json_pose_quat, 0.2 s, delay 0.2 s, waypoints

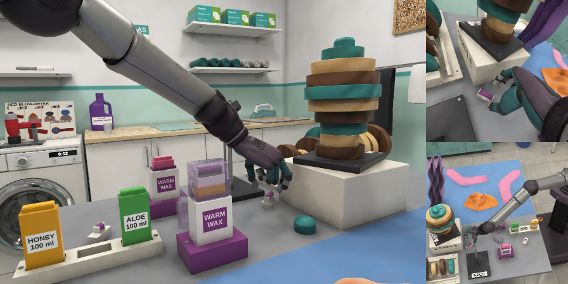R 728 -389 63, 31 -3 -95, -8 -100 0, 43, tips 15 18 124, 24 76 126, 6 76 126, -10 40 66, -21 39 60. Camera 90 -460 270, 94 30 -16, 30 -95 -4
{"arm": {"position": [0.728, -0.389, 0.063], "rotation": [0.007, 0.987, -0.038, 0.157], "gripper": 0.043, "thumb": [0.015, 0.018, 0.124], "index": [0.024, 0.076, 0.126], "middle": [0.006, 0.076, 0.126], "ring": [-0.010, 0.040, 0.066], "little": [-0.021, 0.039, 0.060]}}

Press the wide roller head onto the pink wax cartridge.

{"arm": {"position": [0.732, -0.388, 0.053], "rotation": [0.004, 0.987, -0.039, 0.153], "gripper": 0.036, "thumb": [0.015, 0.025, 0.124], "index": [0.023, 0.072, 0.125], "middle": [0.006, 0.072, 0.125], "little": [-0.021, 0.039, 0.059]}}
